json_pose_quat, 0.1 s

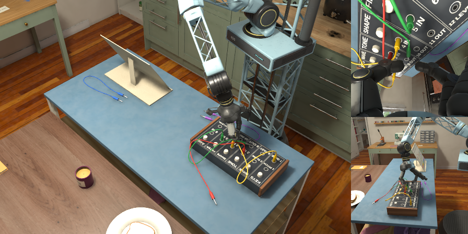R 503 406 129, -25 28 -93, -75 -67 1, 22, tips 0 -24 157, 30 125 157, 0 22 160, -30 125 157. Base. Camera 1332 1197 1325, -38 -60 -70, -84 54 0
{"arm": {"position": [0.503, 0.406, 0.129], "rotation": [0.075, -0.895, 0.402, 0.176], "gripper": 0.022, "thumb": [0.000, -0.024, 0.157], "index": [0.030, 0.125, 0.157], "middle": [0.000, 0.022, 0.160], "ring": [-0.030, 0.125, 0.157]}, "base": [0.000, 0.000, 0.000]}

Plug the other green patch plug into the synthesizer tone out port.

{"arm": {"position": [0.502, 0.407, 0.125], "rotation": [0.074, -0.895, 0.403, 0.176], "middle": [0.000, 0.021, 0.160], "ring": [-0.030, 0.125, 0.158]}}
